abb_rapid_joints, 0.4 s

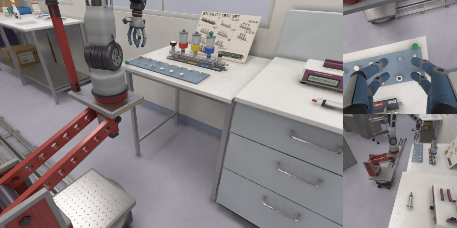R joints -20 6 124 5 56 -62, 644 146 993, -12 3 -99, 19 98 1, 49, tips 18 -33 147, 18 33 147, -18 33 147, -18 -32 146. Torso joints 354. Base. Camera -240 -769 1316, 67 50 -55, 60 -80 0
MoveAbsJ [-20.4,5.8,123.9,4.8,56.3,-61.6], vmax, fine, tool0;
g_MoveTo 49.5;
Set_thumb [18.5,-32.7,146.9];
Set_index [18.4,32.8,146.7];
Set_middle [-18.4,32.7,146.7];
Set_ring [-18.4,-32.4,146.5];
Set_torso [353.7];
Set_base [0.0,0.0,0.0];

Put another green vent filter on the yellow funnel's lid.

MoveAbsJ [-32.4,9.6,126.0,5.7,51.7,-61.3], vmax, fine, tool0;
Set_thumb [18.4,-32.5,146.9];
Set_index [18.4,32.5,146.6];
Set_middle [-18.4,32.7,146.6];
Set_ring [-18.4,-32.5,146.4];
